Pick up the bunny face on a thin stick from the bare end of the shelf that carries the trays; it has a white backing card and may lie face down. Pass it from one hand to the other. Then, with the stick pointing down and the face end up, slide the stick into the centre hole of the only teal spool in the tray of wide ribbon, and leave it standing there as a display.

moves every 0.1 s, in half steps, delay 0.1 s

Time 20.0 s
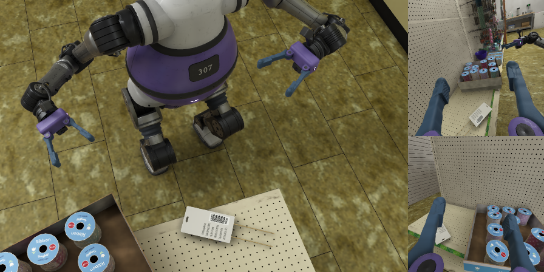C561 R418755377561507421422522442100e395789490 L553720415420507440440498580100e623766504

hold
R500504500 L500504500
R500516500e500516500 L500516500e500516500
R500530500e498532499 L500530500e501532498
R500544500e502542501 L500544500e500542500
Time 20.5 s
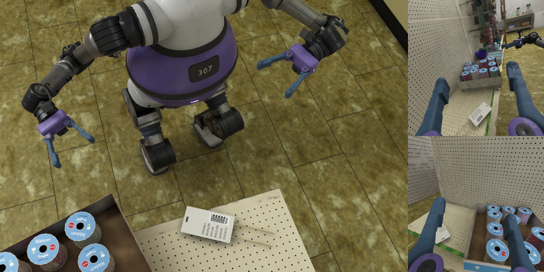C561 R418759377561507421422522442100e395793490 L553724415420507440440498580100e623770505

R500552500e507544503 L500552500e498546506
R500546500e506542502 L500548500e499544504
R500538500e500540500 L500540500e500540500
R500540500e498540499 L500538500e501540498
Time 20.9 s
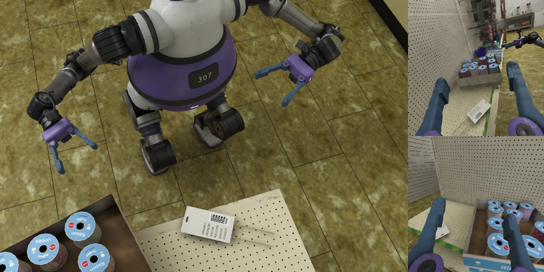C561 R418769377561507421422522442100e396802490 L553734415420507440440498580100e623780505

R500542500e500542500 L500540500e500540500
R500540500e500540500 L500540500e500540500
R500538500e498538499 L500540500e500540500
R500538500e498538499 L500538500e501540498
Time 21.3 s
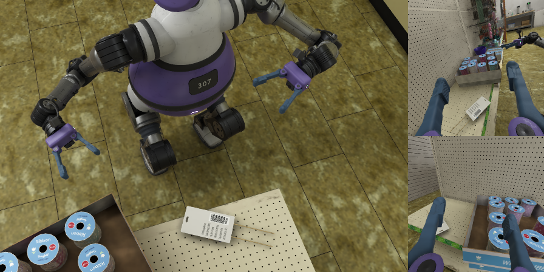C561 R418780377561507421422522442100e396811490 L553744415420507440440498580100e623789505

R500532500e494538498 L500532500e502534494
R500518500e491528496 L500518500e503524493
hold
hold
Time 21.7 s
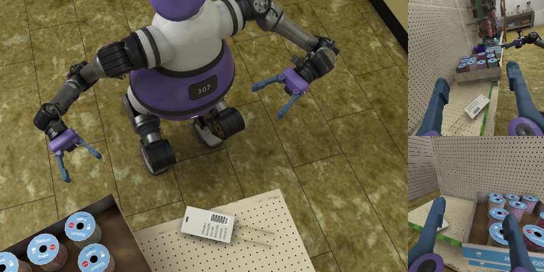C561 R418783377561507421422522442100e395817490 L553747415420507440440498580100e623794504

hold
hold
hold
R519516497504494510460
R539534494506490522500
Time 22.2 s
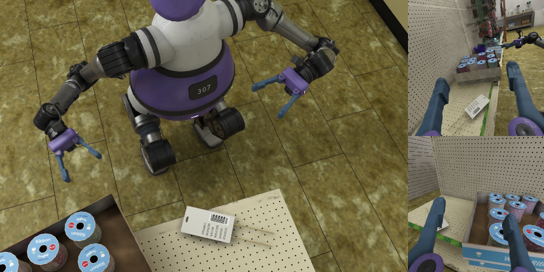C561 R420784376562510422422520440100e394816489 L553747415420507440440498580100e623794504

R552542493509488527500
R557546492512486530500
R557548492511484532500
R555550492511484532500
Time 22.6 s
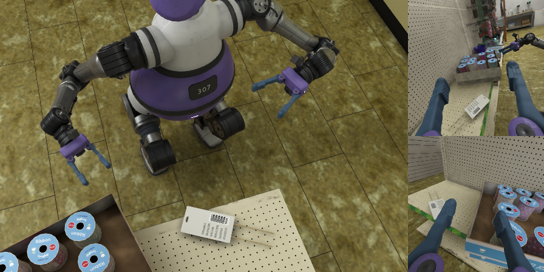C561 R431793375565527429425509434060e385812484 L553747415420507440440498580100e623794504

R555550492511484532500
R557548492511484532500
R557546492511484532500
R555548492513484533500
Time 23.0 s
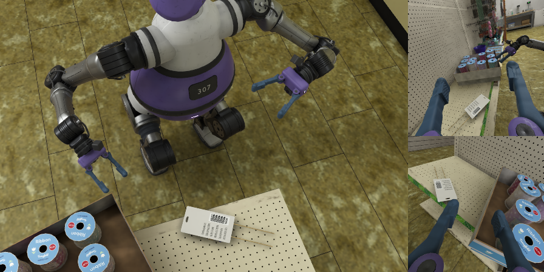C561 R443804373564549441433497426060e376806471 L553747415420507440440498580100e623794504

R555548492513486533500
R555546492512486530500
R555546492510484530500
R555546492511484532500
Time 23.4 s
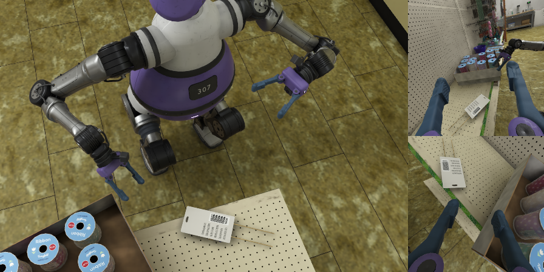C561 R456814371556568453444489418060e370799447 L553747415420507440440498580100e623794504

R552542493510486530500
R546540492509486527500
R542540493509486525500e539494412 L500500500
R542540493511488526500e560532429
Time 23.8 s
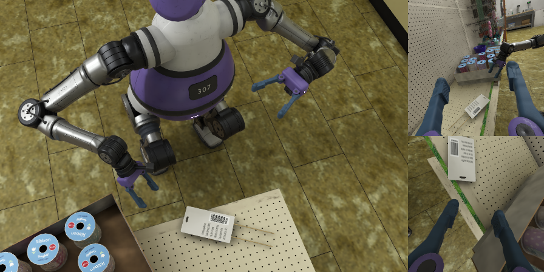C561 R468825368541584465458483411060e374792423 L553747415420507440440498580100e623794504

R550542494511486526500e577550436
R555550492510484528500e590554441
R555556492510484528500e595552450
R552564488509486525500
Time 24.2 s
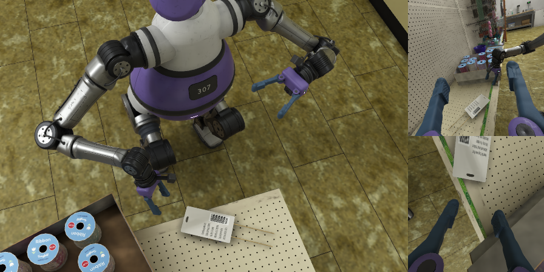C561 R479836366525594476471483406060e393803410 L553747415420507440440498580100e623794505

R542566487507490520500
R526560489502496512500
R512548492
R504526495
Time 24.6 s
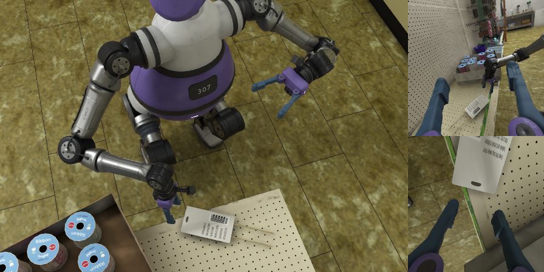C561 R485849364516597480477484404060e404809407 L553747415420507440440498580100e623794505

R501506498
hold
hold
R500524500500498500500 L500500500500500500480
R505548498
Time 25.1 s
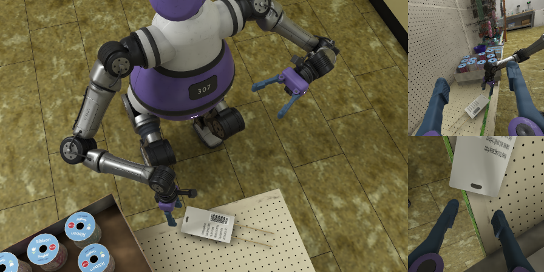C561 R485851363516596479477483404060e404809408 L553747415420507440440498580100e623794504

R522552494501496498500
R540540486501492498500
R551522475500484500500
R555508470500478500500
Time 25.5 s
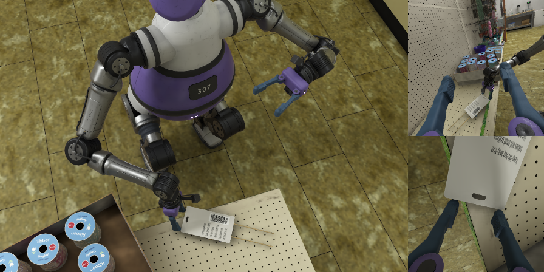C561 R491861361518597481482484403060e412812407 L553747415420507440440498580080e623794504

R555500470498474499500
R554498472498474499500 L501504498501500498500
R564502469499474497500 L510526487506500491500
R555500476501474498500 L517550479513502484500
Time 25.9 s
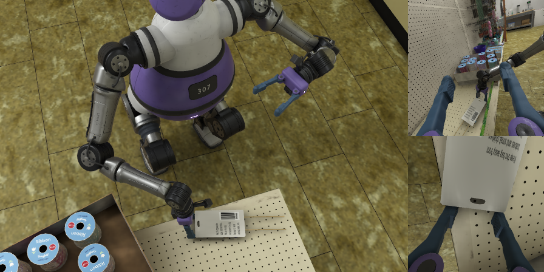C561 R503861354520597485502484401060e423811401 L553748415421509440440498580080e623794504

R555502481499474497500 L523568470519502475500
R559500482497474497500 L526576467520502471500
R555500485498474499500e558494491 L528578468518502471500
R558502489498474499500 L528578468518502471500
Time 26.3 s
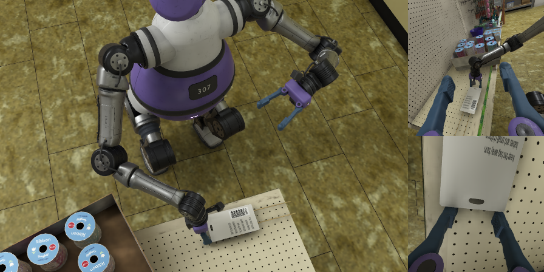C561 R516861350524597490522484404060e436809397 L558764408423531444441499581080e624790501

R559500491499474497500 L528578468520502471500
R559500493500474500500 L529578466520502471500
R555502498500476500500 L529578466520502471500
R551500501499478497500 L529578466521500470500
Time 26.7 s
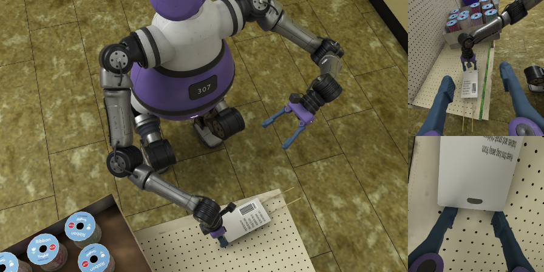C561 R530861349526597496544485411060e449805395 L565783400433558453443500582080e624787494

R539500500498482499500 L528578468521500470500
R528498500498486499500 L528576468518502471500
R507480494 L530576469518502471500
R484462487 L530576469521502470500
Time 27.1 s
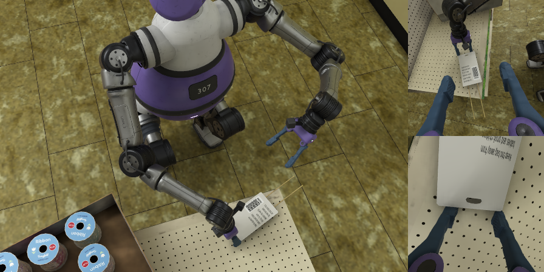C561 R537860349526596498553484417060e455802394 L571799394446575463444501583080e621784485

R471442482 L528576468521502470500
R467426480 L528576468518502471500
R467416480 L530578469518500471500
R471414482e480476481 L530580469518500471500
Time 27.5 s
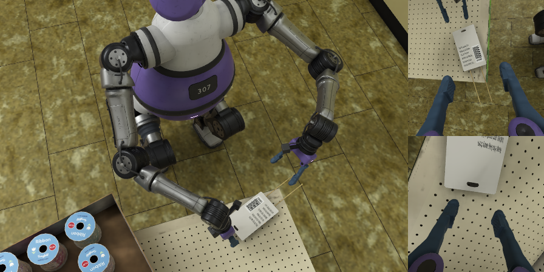C561 R530846345527596497553483417060e448798389 L577816386464590476445500584080e615781474

R474412483e486474481 L525584469517502472500
R475414486e486470481 L523588470517502474500
R475420486e490470483 L514586475513500479500
R478430489 L505580483507500488500
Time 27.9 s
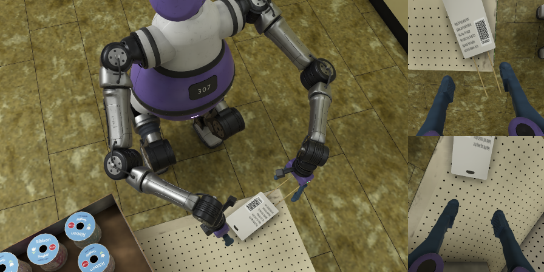C561 R524827341527596497552483417060e444792385 L583835380483598490447499584080e605782463

R484442491 L498568488502500494500
R486456492 L494552493
R493476495 L494528498
L498508499
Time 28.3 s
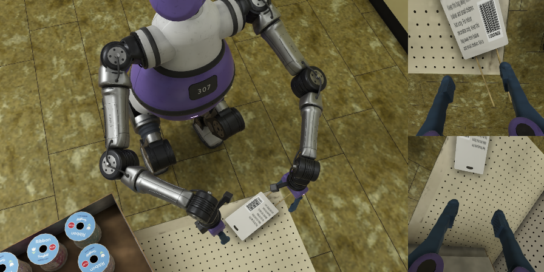C561 R521815339527596497553483417060e443787383 L582848378487599492447499585080e600785461

R500500500
hold
L499502504
L489516517500492500500
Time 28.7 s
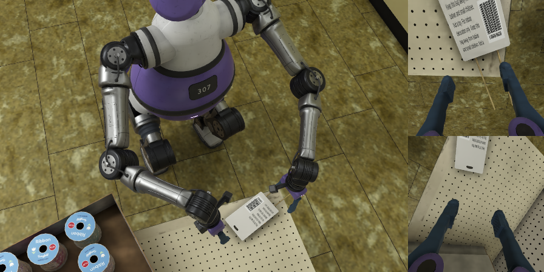C561 R521815339527596498553483417060e443787383 L582849378487599491446500584080e600786461

L477534532500486500500
L476548527500488500500
L483554515500492500494
L490548504
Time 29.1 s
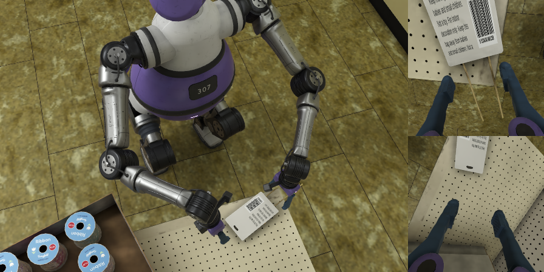C561 R521815339527596498553483417060e443787383 L578858383488599490439500580080e601791466

L494536498
L496520499
hold
L500500500
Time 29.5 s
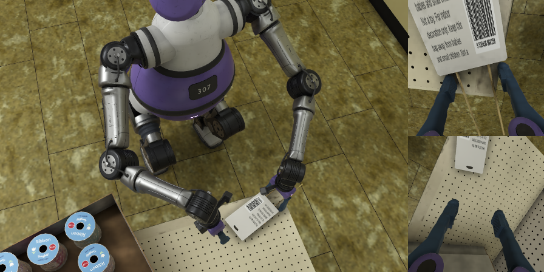C561 R521815339526596498553483417060e443787383 L577863383488599490439500579074e599793465

L500500500500500500462
hold
L500502500
L501504498
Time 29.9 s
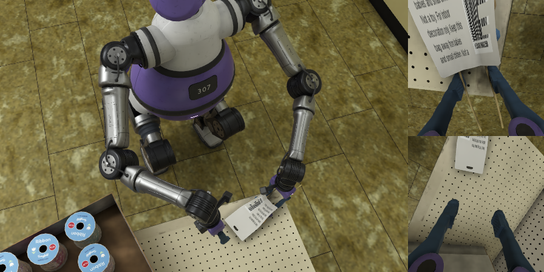C561 R521815339527596498553483417060e443787383 L577863383487599490439500579038e599793465

L500504500500500500496
hold
hold
hold
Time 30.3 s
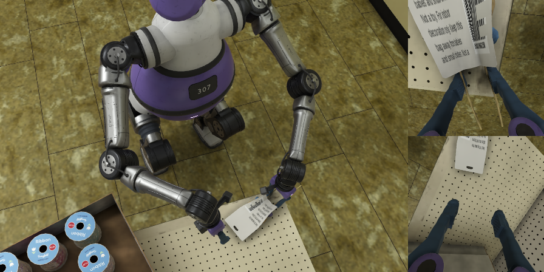C561 R521815339527596498553483417060e443787383 L577863383487599490439500579036e599793465

R482486502507508494510 L496494500
R464472503513516488500 L492484499498500499496
R455464506517522485500 L486470499496502500509
R452460507517524483500 L481460499495502502500
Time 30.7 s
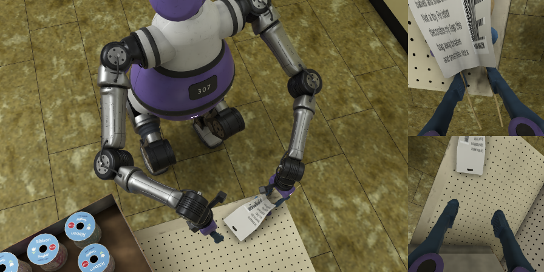C561 R513809340535594503540488409070e437788384 L575858383487598488440502580035e601792466

R448460505517524483500 L472448495492502503500
R449458503517524483500 L462438492490502504500
R451458504517526483500 L454430486486502507500
R450460506519526484500 L445426480484504509500
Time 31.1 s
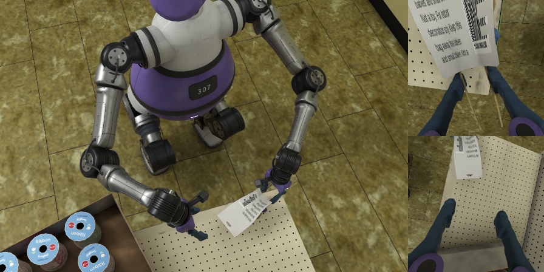C561 R503800341547588506522495403070e425790385 L567846381484597481441506580037e604789467

R448460505519524484500e460510514 L435424474480504507500e493494491
R449458503517524483500e452500513 L429426467479504509500
R449460503517524483500e439488512 L426432464477506508500
R449458503517524483500e442490516 L426434460475506509500
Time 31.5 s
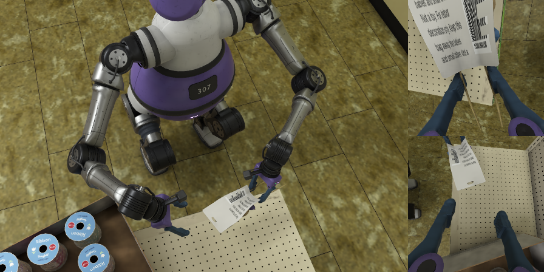C561 R491791342559580507503507400070e413789389 L552830374477591467443515581037e601788463

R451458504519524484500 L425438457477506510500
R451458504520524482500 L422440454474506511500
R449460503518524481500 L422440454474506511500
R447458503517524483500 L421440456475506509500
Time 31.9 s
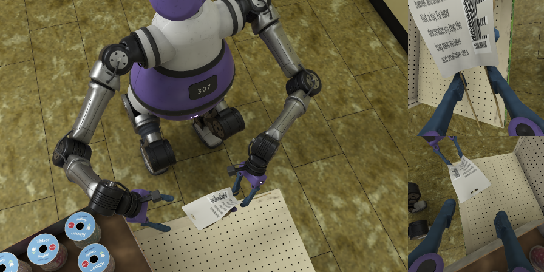C561 R480782343571570506486521403070e403789393 L535816364468582451445526579037e595786458

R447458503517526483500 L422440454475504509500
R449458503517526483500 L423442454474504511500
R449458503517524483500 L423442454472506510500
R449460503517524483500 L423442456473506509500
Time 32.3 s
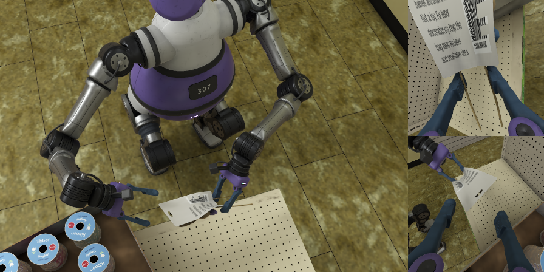C561 R467771344581559498470538413070e393788399 L515802353460566437446539575035e585784451

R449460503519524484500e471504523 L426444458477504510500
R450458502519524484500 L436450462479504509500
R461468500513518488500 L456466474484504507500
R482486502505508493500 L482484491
